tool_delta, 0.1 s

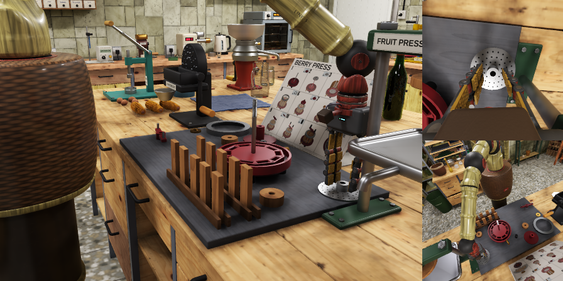R 309 364 823, 0 100 1, 56 0 -83, 43. Base. Camera 1234, 0 31 95, 100 0 0

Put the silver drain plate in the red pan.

R500500500500499500461 B500500500
